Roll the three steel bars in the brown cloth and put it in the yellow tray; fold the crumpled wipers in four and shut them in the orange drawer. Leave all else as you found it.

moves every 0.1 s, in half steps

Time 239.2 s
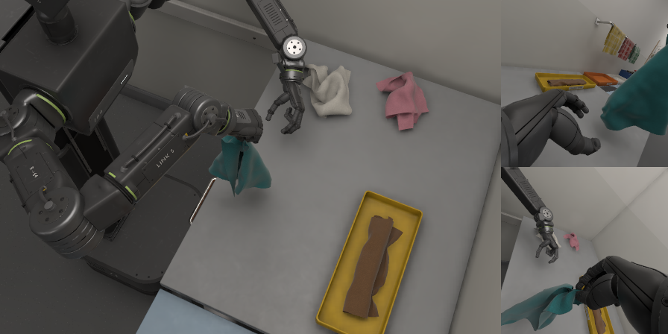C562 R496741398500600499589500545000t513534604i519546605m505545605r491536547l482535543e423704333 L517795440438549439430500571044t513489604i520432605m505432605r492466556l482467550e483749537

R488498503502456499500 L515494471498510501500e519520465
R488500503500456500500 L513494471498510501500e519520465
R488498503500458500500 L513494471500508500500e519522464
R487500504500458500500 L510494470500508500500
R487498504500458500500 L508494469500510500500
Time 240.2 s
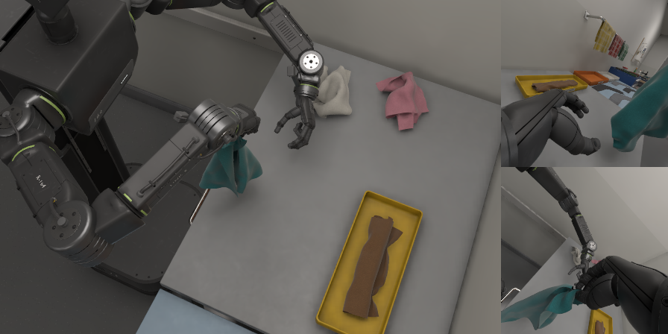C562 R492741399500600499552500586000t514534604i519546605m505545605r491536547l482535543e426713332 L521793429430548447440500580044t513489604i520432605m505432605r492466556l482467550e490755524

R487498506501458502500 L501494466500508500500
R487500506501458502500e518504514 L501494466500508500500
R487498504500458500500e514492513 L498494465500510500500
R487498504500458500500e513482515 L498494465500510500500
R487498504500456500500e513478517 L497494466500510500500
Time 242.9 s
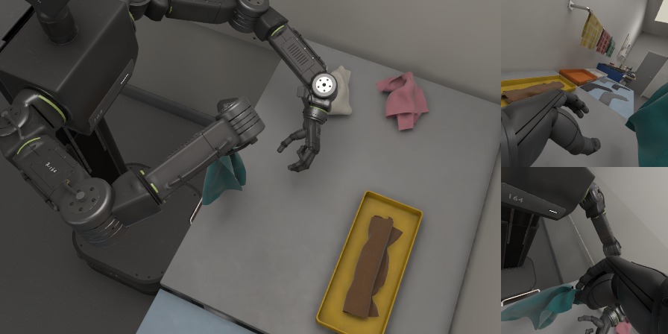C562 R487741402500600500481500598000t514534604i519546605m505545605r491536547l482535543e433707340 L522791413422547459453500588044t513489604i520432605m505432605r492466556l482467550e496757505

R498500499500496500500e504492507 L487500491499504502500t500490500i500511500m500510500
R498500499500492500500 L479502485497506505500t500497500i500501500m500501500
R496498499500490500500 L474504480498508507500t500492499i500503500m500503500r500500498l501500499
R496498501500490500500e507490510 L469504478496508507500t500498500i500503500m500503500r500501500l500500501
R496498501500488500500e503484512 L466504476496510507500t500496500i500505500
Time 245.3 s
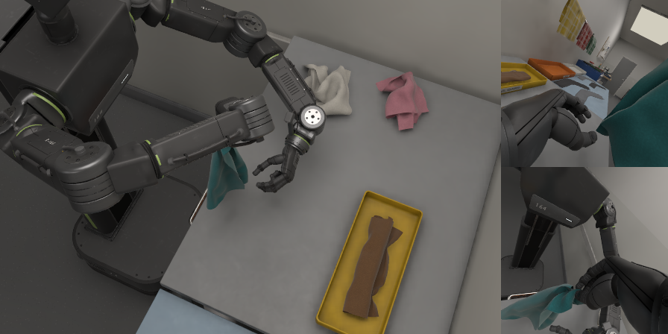C562 R487741401500600500459500591000t514534604i519546605m505545604r491536547l482535543e433692349 L504794399409531472471500596022t513478604i520444605m505444605r492466556l482467550e494766492

L489506497
L479510493
L475514492
L471516492
L468518490
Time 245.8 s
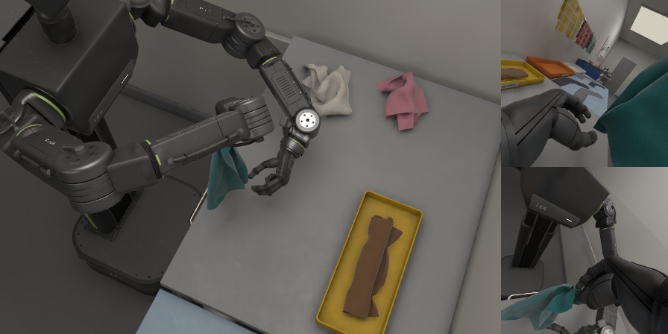C562 R487741401500600500459500591000t514534604i519546605m505545604r491536547l482535543e433692349 L501796398409531472471500596022t513478604i520444605m505444605r492466556l482467550e493767492

L471514492
L473510491
L473504493
L473502493
L476498494
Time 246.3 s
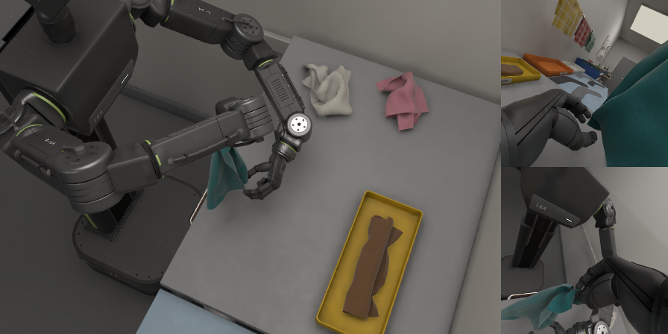C562 R487741401500600500459500591000t514534604i519546605m505545604r491536547l482535543e433692349 L496798396409531472471500596022t513478604i520444605m505444605r492466556l482467550e492769493

L480496495
L484494496
L489492497
L493490498
L496488499
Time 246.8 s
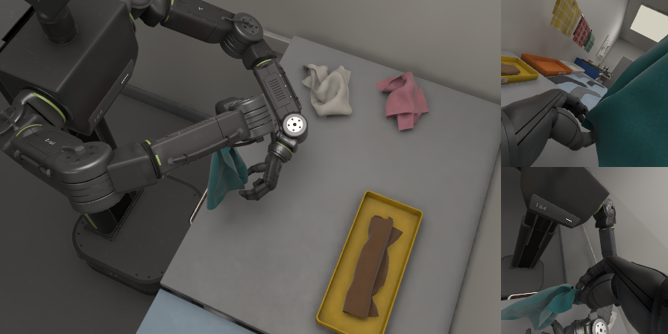C562 R487741401500600500459500591000t514534604i519546605m505545604r491536547l482535543e433692349 L494797395409531472471500596022t513478604i520444605m505444605r492466556l482467550e492770494

L496488501
hold
L498494501
L498496501
hold
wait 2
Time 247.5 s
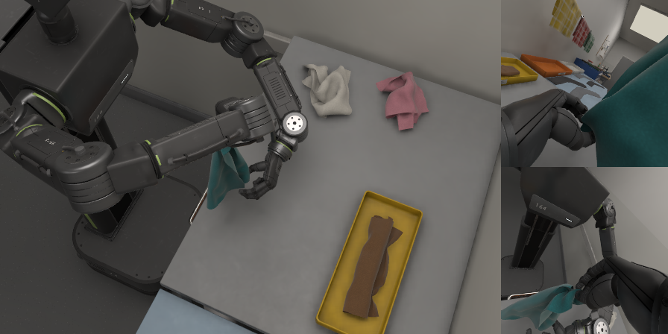C562 R487741401500600500459500591000t514534604i519546605m505545604r491536547l482535543e433692349 L494796395409531472471500596022t513478604i520444605m505444605r492466556l482467550e492769494

hold
hold
L497498503
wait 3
Lt500498500i500503500m500502500
Lt500496500i500505500m500505500
Lt500496500
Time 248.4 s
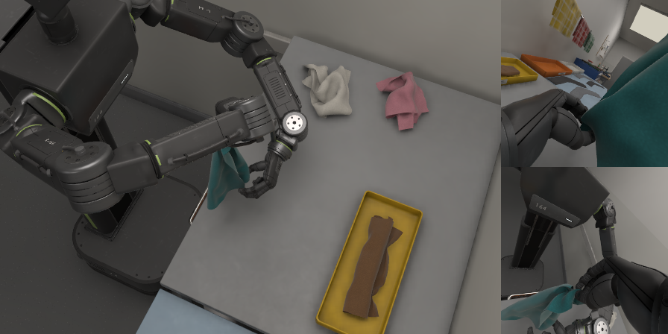C562 R487741401500600500459500591000t514534604i519546605m505545604r491536547l482535543e433692349 L493796396409531472471500596017t513476604i520447605m505447605r492466556l482467550e492769494

Lt500496500i500505500m500505500
Lt500496500i500505500m500505500
Li500505500m500505500
Lt500496500i500505500m500505500
Lt500496500i500505500m500505500
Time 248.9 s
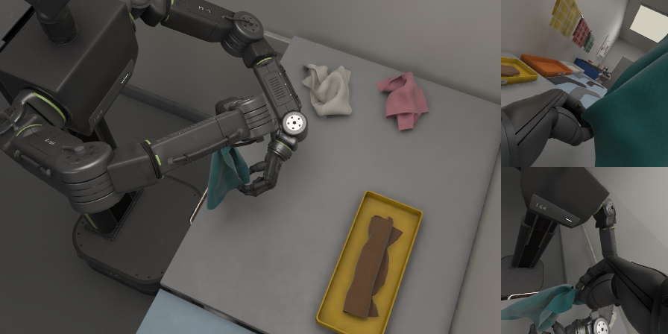C562 R487741401500600500459500591000t514534604i519546605m505545604r491536547l482535543e433692349 L493796396409531472471500596006t513471604i520453606m505453605r492466556l482467550e492769494

Lt500496500i500506500m500505500
Lt500496500i500506499m500505500
Lt500496500i500506499m500505500
Lt500495500m500505500
Lt500494500
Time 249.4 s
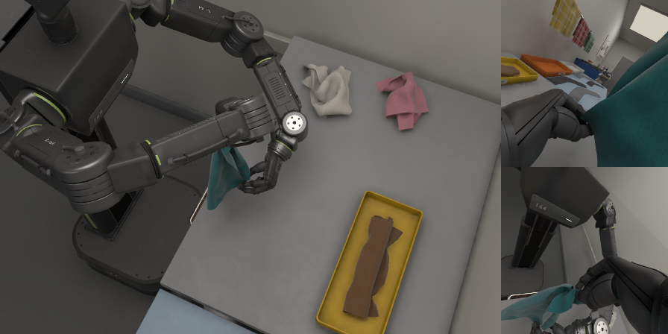C562 R487741401500600500459500591000t514534604i519546605m505545604r491536547l482535543e433692349 L493796396409531472471500596000t512469605i521460605m505460606r492466556l482467550e492769494

Lm500502499
Lt501490497i498505498m500505497r500500499l500500499
Lt501486495i498506498m499507496r500500497l500500498
Ll501500498
Ll501500498
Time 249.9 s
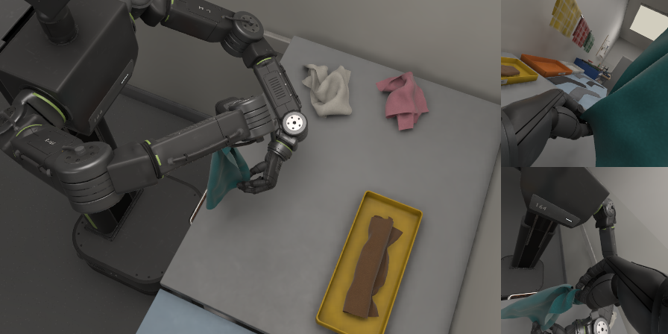C562 R487741401500600500459500591000t514534604i519546605m505545604r491536547l482535543e433692349 L493796396409531472471500596000t512467605i521461605m505461606r492466553l482467548e492769494

Lr500500498l501499498
Lr500500498
Lr500500498l500500498
Lr500500498l500500498
Lr500500498
Lr500500498l500500498
Lr500499498
Ll500499498
hold
Lr500499499
hold
R496500499
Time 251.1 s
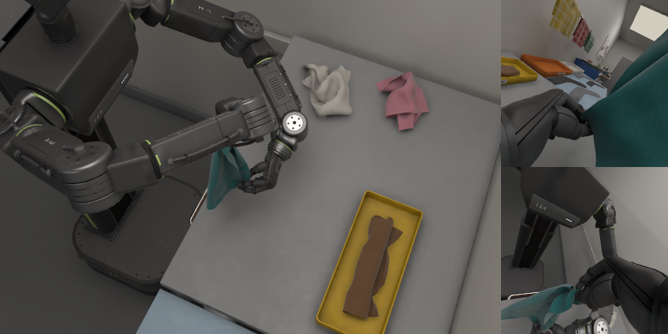C562 R487741401500600500459500591000t514534604i519546605m505545604r491536547l482535543e433692349 L493796396409531472471500596000t512467605i521461605m504461606r492465548l482465543e492769494

R493504491500502500500 L504498499r499499499
R490510480500504500500 L508494500501498496500
R485518461500508500500 L518492497502496493500
R480524445500512500500e471510463 L524488497503496489500
R478528436500516500500e465510458 L529488498504496486500
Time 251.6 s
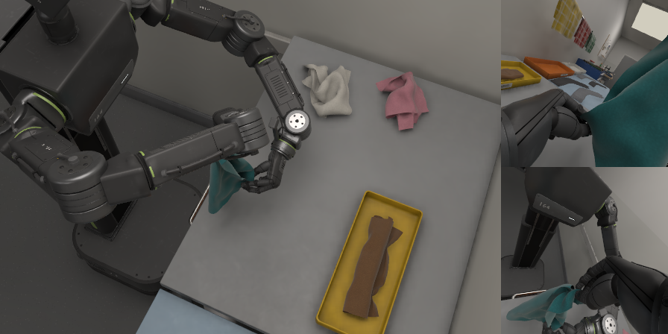C562 R485744396500600500463500593000t514534604i519546605m505545604r491536547l482535543e431693345 L497795395411535471469500595000t512467605i521461605m504461606r491464547l482465543e493768494

R477530432500516500500e461512457 L529486498504496486500
R477532432500516500500e461516457 L529486498506494486500
R477532432500516500500e461518459 L529486500504494486500
R479532433498516501500 L529482500504494486500
R479532433498516501500 L528480503504496486500
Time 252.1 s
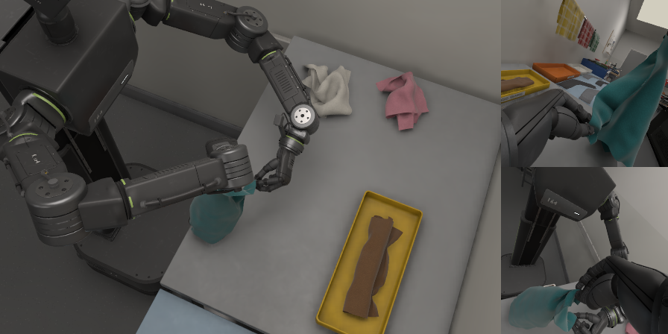C562 R482750383500600500473500596000t514534604i519546605m505545604r491536547l482535543e422696337 L502793395415543470466500594000t512467605i521461605m504461606r491464547l482465543e495764494

R481532439498514501500e468536459 L524476506506496484500
R482532445500514500500 L523472508507494481500
R487532454500514500500 L520464513511492474500
R491530461500514500500 L519458517514490467500
R494528471498512501500 L516450520516490462500e521424538
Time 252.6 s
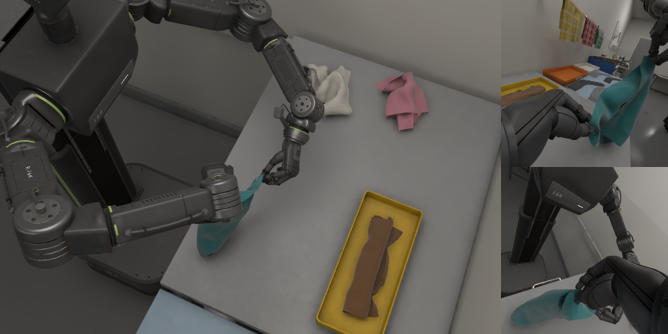C562 R479757372500600500483500599000t514534604i519546605m505545605r491536547l482535543e416702330 L508787397425559469461499592000t512467605i521461605m504461606r491464547l482465543e498757497

R495528476498512501500 L513444525518488460500e520418540
R497528480499512498500 L510438526520488459500
R499528482499512498500 L508438529520488459500
R498530486499512498500 L506436527519488457500
R501530489500512500500 L501436525519488457500
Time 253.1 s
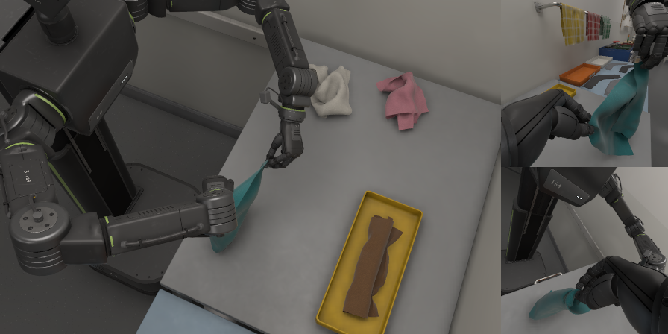C562 R479763368500600500491500600000t514534604i519546605m505545605r491536547l482535543e414705327 L511776402447580473454499589000t512467605i521461605m504461606r491464547l482465543e501741505

R501532496500512500500 L498434523522490459500
R504532499500512500500e502526491 L494434523524490460500
R505534505500514500500e504532491 L491432521525488462500
R507534509499514498500e506532492 L488432518525488462500
R508536512499514498500e507532494 L486432516525488462500
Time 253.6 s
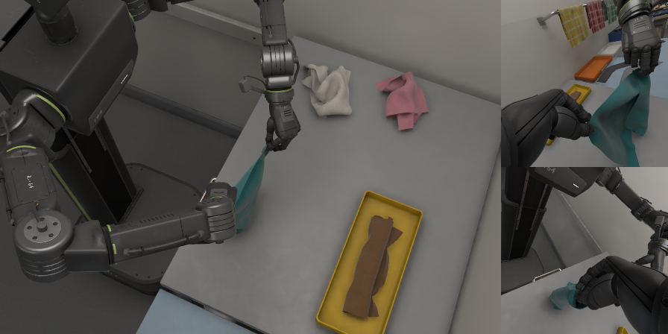C562 R480770368500600500500500600000t514534604i519546605m505545605r491536547l482535543e414709326 L511764406473595484447499585000t512467605i521460605m504461606r491464547l482465543e501725508

R506534515499512498500e507528496 L485434515525488462500
R506528515500510500500 L487442514522490467500
R503522512500508500500 L491454511517490472500
R502514508500506500500 L494470508
hold
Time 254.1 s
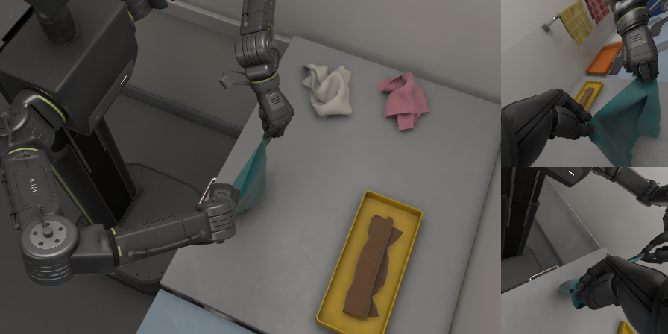C562 R482774370500600500506500600000t514534604i519546605m505545605r491536547l482535543e415713325 L510755408492599494441500581000t512467605i521460605m504461606r491464547l482465543e500714506

hold
hold
hold
hold
hold
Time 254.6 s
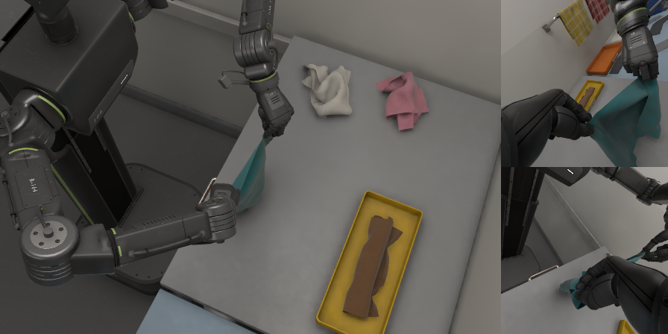C562 R482775370500600500507500600000t514534604i519546605m505545605r491536547l482535543e415713325 L510755409493600495441500581000t512467605i521460605m504461606r491464547l482465543e500714506

R497500503
hold
hold
R499498502
hold
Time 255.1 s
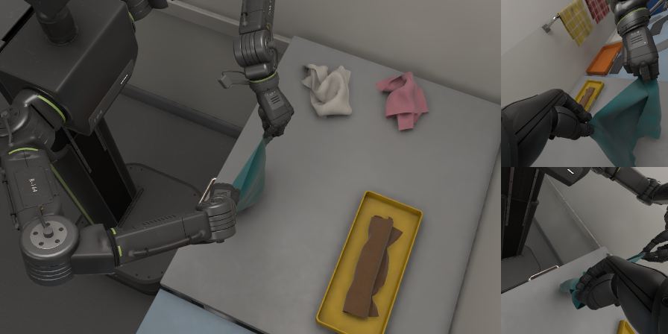C562 R482775370500600500507500600000t514534604i519546605m505545605r491536547l482535543e415713325 L510755408493600495441500581000t512467605i521460605m504461606r491464547l482465543e500714506

hold
hold
R501500504500502500500 L496492499503496497500
R502500508500504500500 L493484498505492495500
R508500514500508500500 L488470495508486492500e497464474
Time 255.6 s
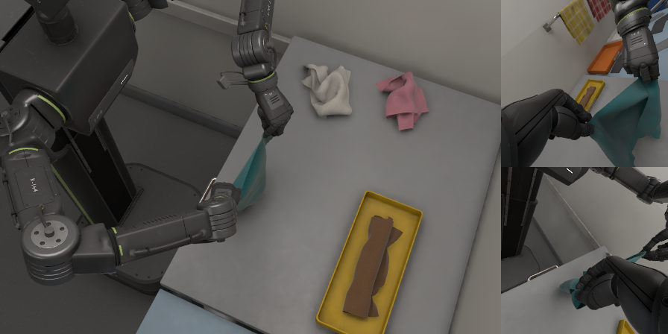C562 R482775371500600500508500600000t514534604i519546605m505545605r491536547l482535543e415713325 L509754408494600496440500580000t512467605i521460605m504461606r491464547l482465543e500713505

R512502520500510500500 L485458492511482489500e495454466
R515502523500512500500 L483452490513478488500e488436458
R516502527500512500500 L481448491515476487500e481424453
R516502527499512498500 L483448490515474485500e473414449
R516502527499514498500 L483446490515472485500e464408448
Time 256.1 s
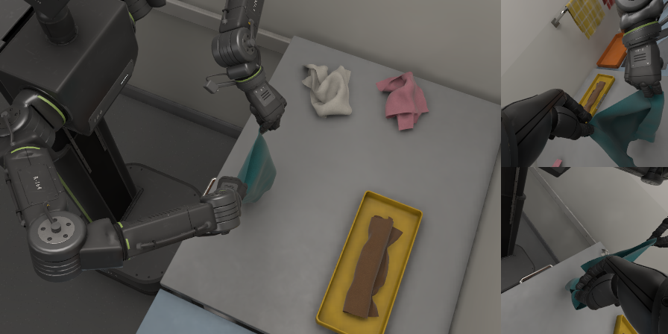C562 R486776375500600500516500599000t514534604i519546605m505545605r491536547l482535543e418712327 L507745407502600505428498569000t512467605i521460605m504461606r491464547l482465543e497701498

R516502527499514498500 L483446490515472485500e460410447
R516500527500514500500 L483448490515474485500e454414447
R513500523500510500500e514508506 L485456492511478489500e458430454
R509500518500508500500e511514503 L488466495510484491500e465446464
L491478498505490495500
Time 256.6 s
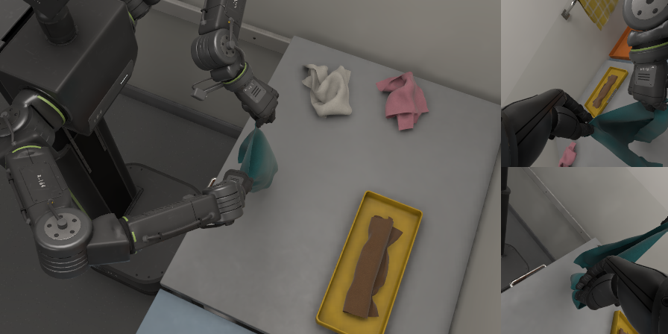C562 R489776379500600499523501597000t514534604i519546605m505545604r491536547l482535543e420712328 L504736405509599514418499557000t512467605i522460605m504461606r491464547l482465543e489685489

hold
L496494501501498498500
hold
R499500502 L499498502
hold
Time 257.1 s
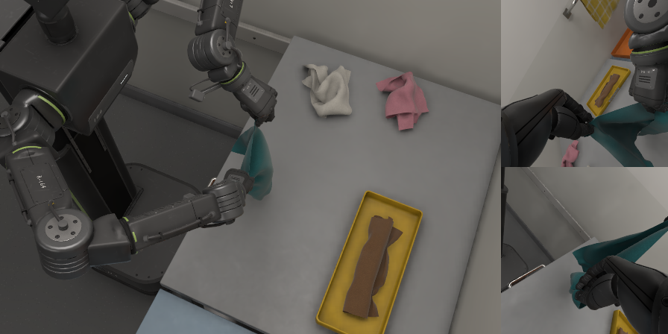C562 R489776380500600500524500597000t514534604i519546605m505545604r491536547l482535543e420713328 L504735405510598515417500556000t512467605i522460605m504461606r491464547l482465543e487683487

hold
hold
hold
L499498504
hold
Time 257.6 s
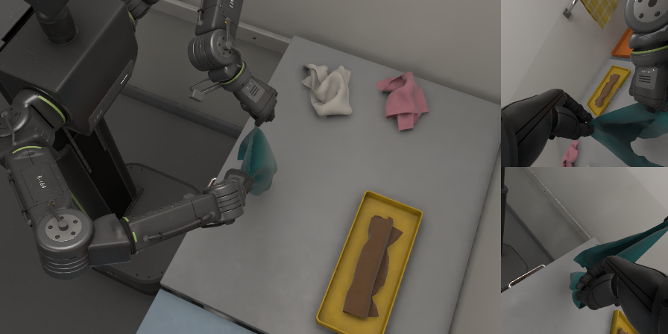C562 R489776380500600500524500597000t514534604i519546605m505545604r491536547l482535543e421713328 L504735405510598515417500556000t512467605i522460605m504461606r491464547l482465543e487683487

hold
hold
hold
hold
hold
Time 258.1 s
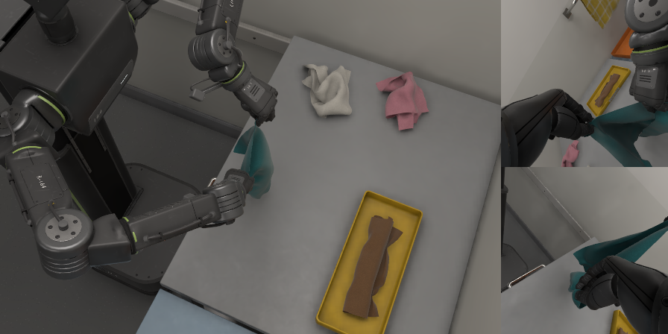C562 R489776380500600500524500597000t514534604i519546605m505545604r491536547l482535543e421713328 L504735405510598515417500556000t512467605i522460605m504461606r491464547l482465543e487683488

hold
Rt500502499i500500499m500501500r500500501l500499501
R498498501t499492500i500508500m500510500r500499503l501498504
Rt499485501i500514500m500515501r500499505l501498506
Rt499483501i500513501m500515501
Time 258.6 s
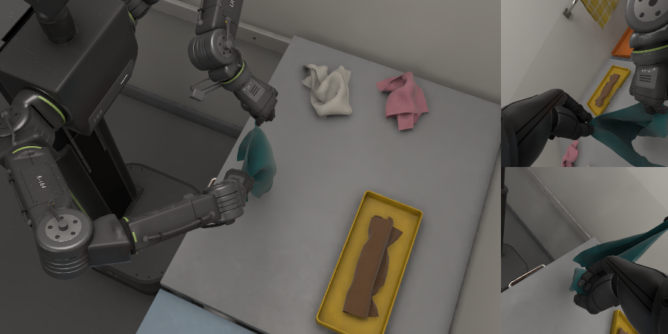C562 R489776380500600500524500597011t513529604i520552605m505553605r491535550l482533546e420713328 L504735405510598515417500556000t512467605i522460605m504461606r491464547l482465543e487683488

Rt500489501m500509501
Rm500503500r500500502
Rt500499500l500500501
Rr500500502
hold
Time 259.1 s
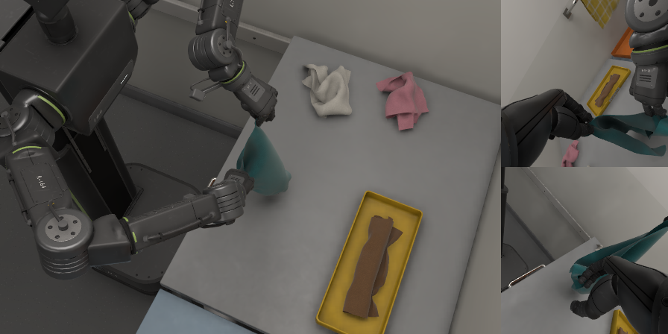C562 R489776380500600500524500597030t513518605i520560606m505561605r491535554l482533550e420713328 L504735405510598515417500556000t512467605i522460605m504461606r491464547l482465543e487683488

hold
Rr500499501
R498498499
R495498495
R492498488500502500500
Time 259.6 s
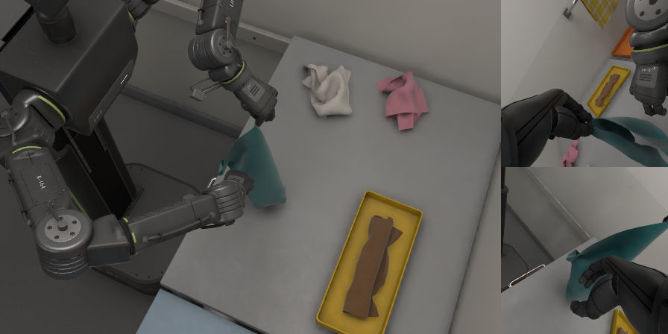C562 R489776379500600500524500597030t513518604i520560606m505561605r491534555l482533550e420713328 L504735405510598515417500556000t512467605i522460605m504461606r491464547l482465543e487683488

R491500484504512505500
R490500478506524513500
R489502474509532518500
R487502470510536520500
R487504468510538520500
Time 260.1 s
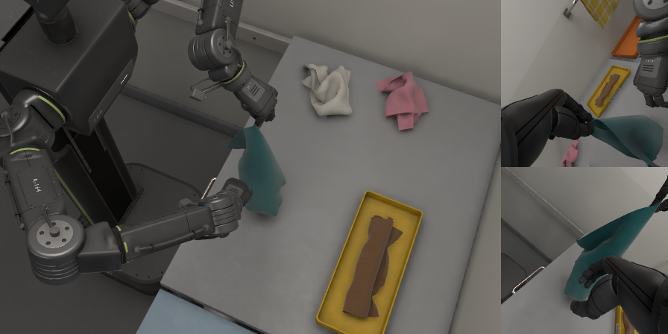C562 R487776374491599505540499592030t513518604i520560606m505561605r491534555l482533550e417714326 L504735405510598515417500556000t512467605i522460605m504461606r491464547l482465543e487683488

R484506467510538520500e475516484
R485512469510540520500
R486514471512538521500
R489516476516538520500
R491516482519534517500
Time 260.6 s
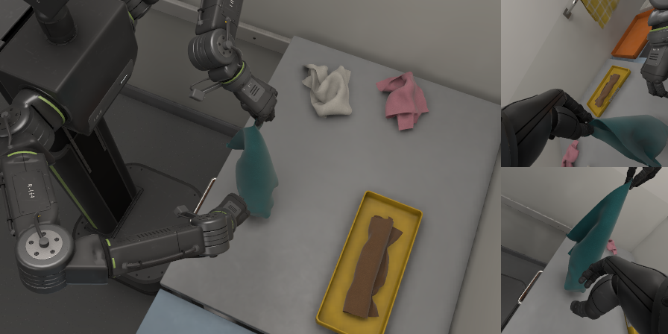C562 R484779369480596518562499578030t513518604i520560606m505561605r491534555l482533550e412717323 L504735405510598515417500556000t512467605i522460605m504461606r491464547l482465543e488683488

R494514485523534516500
R494514487527532513500e475540486
R495514489529532513500e475546486
R493514491529532513500
R493514491529532513500
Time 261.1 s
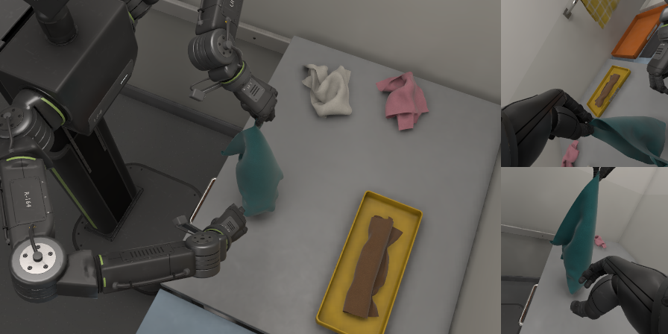C562 R483781367477589539578493562030t513518604i520560606m505561605r491534555l482533550e407724320 L504735405510598515417500556000t512467605i522460605m504461606r491464547l482465543e487683488

R494516493529532513500e474544489
R496516493530532512500e471550492 L499500502
R495518495530532512500e469554492
R494520493530532512500e469554494
R495520495529532513500e470552496
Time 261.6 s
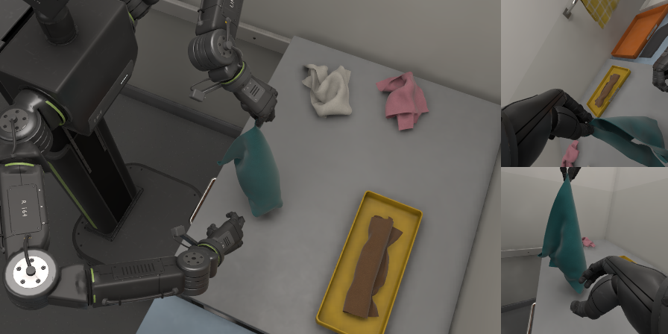C562 R482784366480579559589490544030t513518604i520560606m505561605r491534555l482533550e401733318 L504735405510598515417500556000t512467605i522460605m504461606r491464547l482465543e487683488

R495520495529534513500e466552497
R493520498529532513500e468546499
R493522498530532512500e469546500
R493520498530532512500e471544502
R495522497530532512500e468542503
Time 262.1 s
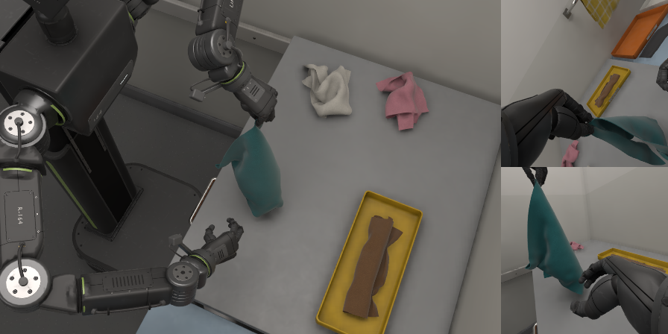C562 R482788365489564576597491522030t513518604i520560606m505561605r491534555l482533550e394742318 L504735405510598515417500556000t512467605i522460605m504461606r491464547l482465543e487683488

R493520498529532513500e470542504
R493522498529532513500e466540505
R493520498529532513500e464538506
R493518498524528510500e471534506
R494514500519522509500e479526506
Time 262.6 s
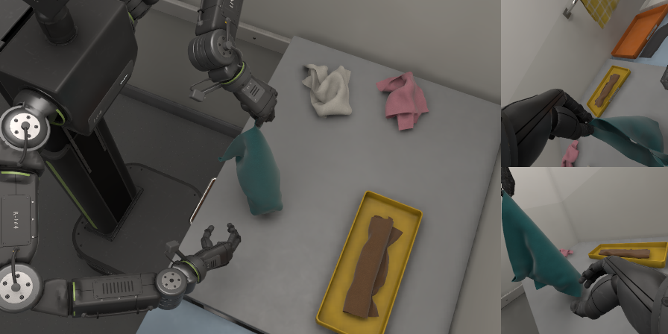C562 R481792365503546589600498498030t513518604i520560606m505561605r491534555l482533550e387749319 L504735405510598515417500556000t512467605i522460605m504461606r491464547l482465543e488683488

R496508501512514505500
hold
hold
hold
hold
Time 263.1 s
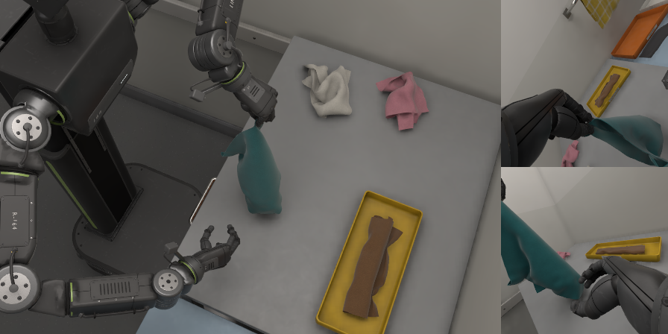C562 R481793365506543590600500493030t513518604i520560606m505561605r491534555l482533550e385751319 L504735405510598515417500556000t512467605i522460605m504461606r491464547l482465543e488683487

hold
hold
hold
hold
R499498504
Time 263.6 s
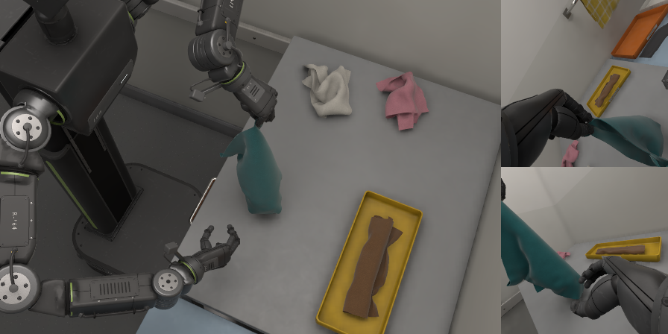C562 R481793365506543590600500493030t513518604i520560606m505561605r491534555l482533550e385751319 L504735405510598515417500556000t512467605i522460605m504461606r491464547l482465543e488683487

hold
hold
R499498504
hold
hold
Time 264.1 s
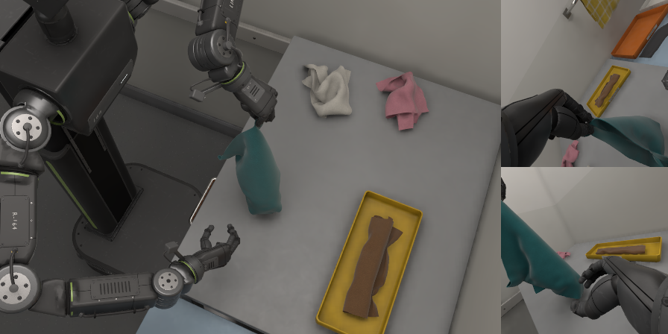C562 R481793365506543590600500493030t513518604i520560606m505561605r491534555l482533550e386751319 L504735405510598515417500556000t512467605i522460605m504461606r491464547l482465543e488683487

hold
hold
hold
hold
hold
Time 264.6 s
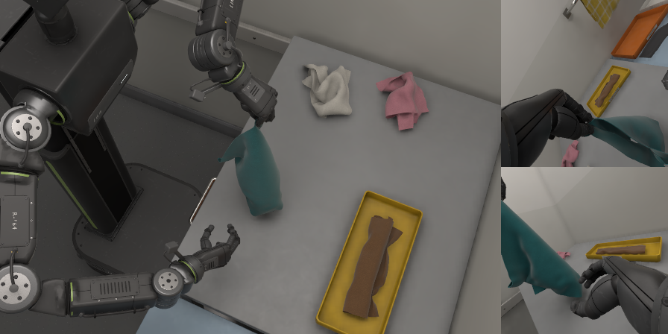C562 R481793365506543590600500493030t513518604i520560606m505561605r491534555l482533550e386751319 L504735405510598515417500556000t512467605i522460605m504461606r491464547l482465543e488683487

hold
hold
hold
hold
hold
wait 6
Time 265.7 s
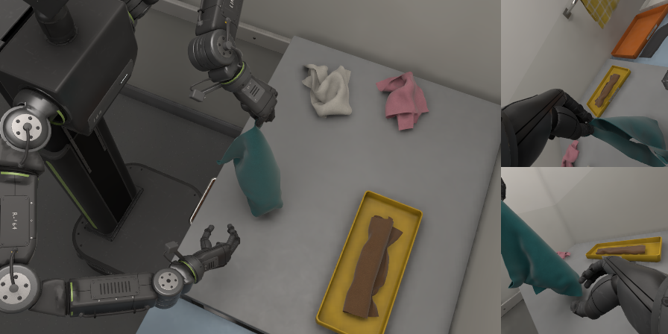C562 R481793365506543590600500493030t513518604i520560606m505561605r491534555l482533550e386751319 L504735405510598515417500556000t512467605i522460605m504461606r491464547l482465543e488683487

hold
hold
hold
hold
hold
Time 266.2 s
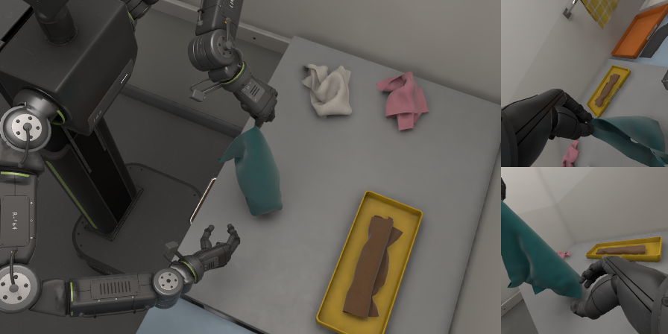C562 R481793365506543590600500493030t513518604i520560606m505561605r491534555l482533550e386751319 L504735405510598515417500556000t512467605i522460605m504461606r491464547l482465543e488683487

hold
hold
hold
hold
hold
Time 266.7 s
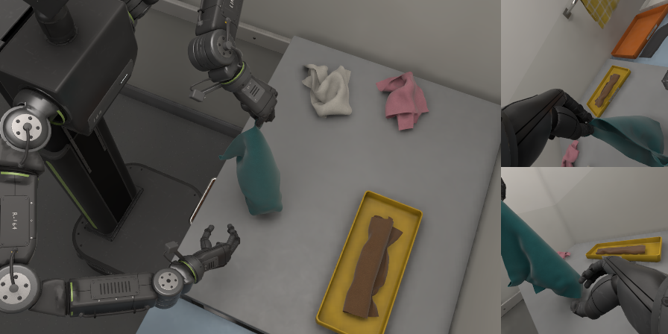C562 R481793365506543590600500493030t513518604i520560606m505561605r491534555l482533550e386751319 L504735405510598515417500556000t512467605i522460605m504461606r491464547l482465543e488683487

hold
hold
hold
hold
hold
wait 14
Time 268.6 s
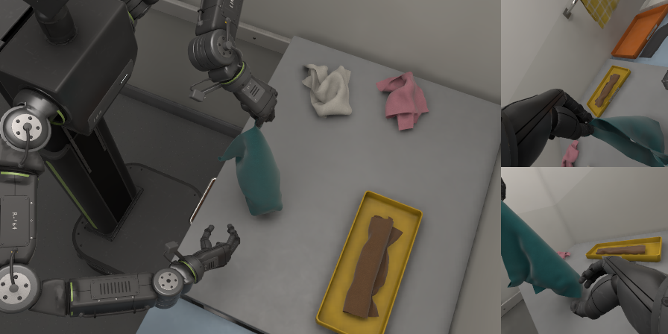C562 R481793365506543590600500493030t513518604i520560606m505561605r491534555l482533550e386751319 L504735405510598515417500556000t512467605i522460605m504461606r491464547l482465543e488683487

hold
hold
hold
hold
hold
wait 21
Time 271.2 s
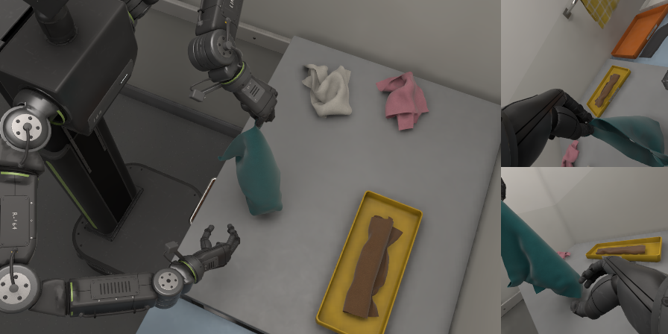C562 R481793365506543590600500493030t513518604i520560606m505561605r491534555l482533550e386751319 L504735405510598515417500556000t512467605i522460605m504461606r491464547l482465543e488683487

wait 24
R499494504498502501500t500502500i500498500m500499500 L501498502500498500500e495496495
R502488508497504503500t500506499i500496499m500497499r500500499l500500499 L502498499500494500500e491490490
R503480512491508507500t500502500i500497500m500498500r501500500l501500500e498486494 L505498496500488500500e486484481
R505474517488512510500t500503500i500498500 L509498493500484500500e485482475
R505470519486514510500t500506499i500497499m500497499r500500499l500500499 L510498491500482500500e483482469
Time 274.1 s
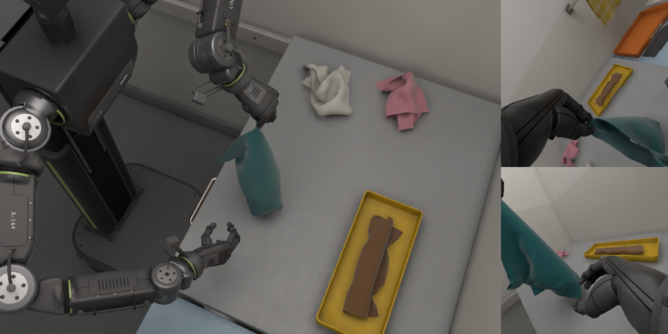C562 R482791366508546589599503490024t513521604i520557605m505559605r492534555l482533550e385749319 L505735404509598515414500552000t512467605i522460605m504461606r491464547l482465543e486681485

R507466519486516510500t500501500i500499500m500499500r500500501l500500501 L512498490500480500500e481482468
R507466519486516508500t500499500i500501500 L512498490498480501500e480482466
R506466521486516508500r500500501l500500501 L512498490498480499500e480484466
R506466521486516510500 L512498490499480498500e482486466
R506464521486516510500 L512498490499480498500e481488464
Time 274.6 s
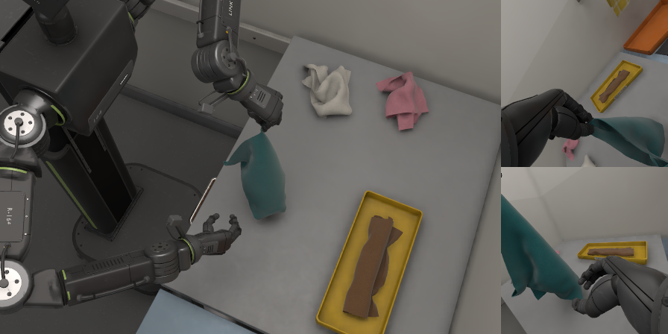C562 R484785369514555583597508479023t513522604i520557605m505558605r492534556l482533550e386739317 L508735401507598516408500540000t512467605i522460605m504461606r491464547l482465543e482677479

R506464521486516510500t500499500 L512498490500480500500e481488464
R506464521486516510500e525434499 L512498490500480500500e481490464
R504464522486514510500 L512498490500480500500e486494465
R506464521484516511500 L512500490499480498500e488500466
R508466521484516511500 L510500491499480498500e488500466
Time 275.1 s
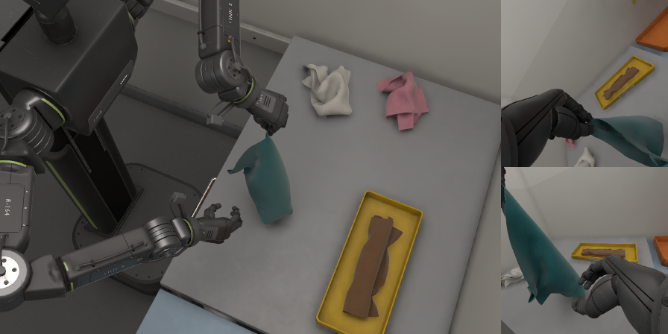C562 R485779372517562576594512469024t513521604i520558605m505558605r492534556l482533550e390727317 L510735399504598517404499528000t512467605i522460605m504461606r491464547l482465543e478675473

R510466520486516508500 L510500491499480498500e486500465
R507472517488514508500 L509498493499482498500e484496467
R506476513491512505500 L507498494500486500500e484496473
Le489496482
R502490508496504501500
